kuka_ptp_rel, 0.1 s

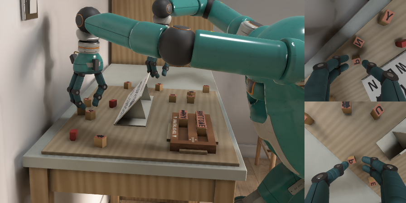R joints 135 105 -93 127 108 -88 7, 404 -325 81, 0 1 -100, 75 66 0, 31, tips 0 -25 146, 12 24 146, -12 23 146. L joints 126 27 -71 48 -90 96 -94, 644 1 59, 2 -1 -100, -79 -61 -2, 31, tips 0 25 146, 12 -23 146, -12 -23 146. Torso joints 321. Base. Camera 559 1097 382, -9 -96 -28, -100 8 3

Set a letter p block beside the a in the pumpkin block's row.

R: PTP_REL {A1 -0.88, A2 0.56, A3 -0.40, A4 -0.11, A5 -0.79, A6 0.94, A7 -1.23}
R: GRIP(31.5)
L: PTP_REL {A1 0.03, A2 -0.01, A3 0.00, A4 0.07, A5 0.00, A6 0.02, A7 0.09}
L: GRIP(31.5)
